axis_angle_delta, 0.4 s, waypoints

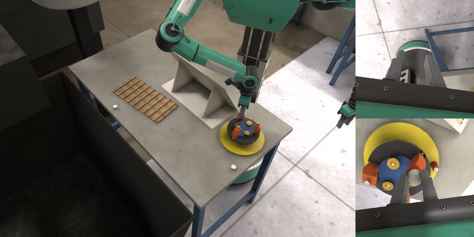R 389 84 1007, 0 2 -100, -99 -11 -1, 22. L 270 516 1007, 0 0 -100, 75 -66 0, 35. Base. Camera 1337 211 2023, -58 -29 -76, -44 90 -1

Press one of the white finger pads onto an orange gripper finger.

right position: 0.0 0.0 -1.3; rotation: -0.54 -0.81 0.23 0.1; gripper: 0.0
left position: 0.0 0.0 0.0
base: 0.0 0.0 0.0
